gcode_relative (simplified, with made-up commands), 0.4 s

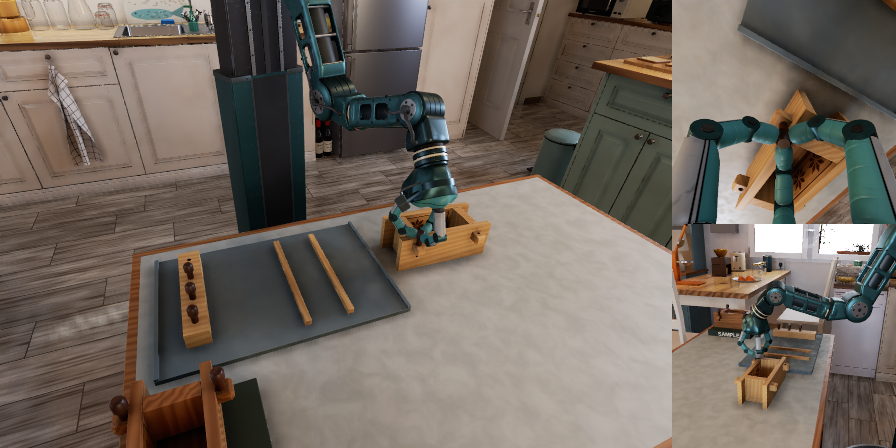R 548 -46 84, 0 -1 -100, -93 37 0, 12, tips 0 -15 135, 13 7 136, -11 7 136. Base. Camera 898 -567 534, -62 53 -57, 64 77 2

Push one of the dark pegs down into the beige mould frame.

G91 G1 X1.4 Y-0.4 Z10.5 A0.0 B0.0 C0.0 S10.8
M100 (thumb) 0.0 -17.5 12.3
M100 (index) 22.3 13.4 21.1
M100 (middle) -23.0 13.2 22.5
